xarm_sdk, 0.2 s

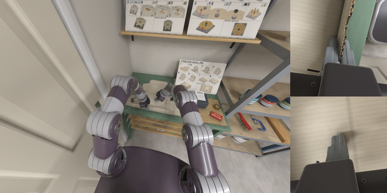R 614 48 20, 13 42 -90, 99 1 15, 0. L 492 107 35, 5 -30 -95, -100 -1 -5, 8. Base. Camera 18 18 733, 65 15 -75, 23 -97 0
right.set_servo_cartesian([614.1, 47.7, 20.2, 170.6, -24.7, 94.3])
right.set_gripper_position(0)
left.set_servo_cartesian([492.1, 107.1, 34.8, -177.3, -17.2, -90.0])
left.set_gripper_position(73)
base.move(0.0, 0.0, 0.0)

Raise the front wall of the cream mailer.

right.set_servo_cartesian([613.2, 47.2, 12.9, 171.1, -24.5, 94.1])
left.set_servo_cartesian([488.2, 106.9, 32.0, -178.5, -17.0, -89.7])
left.set_gripper_position(0)
base.move(-0.1, 0.0, 0.0)
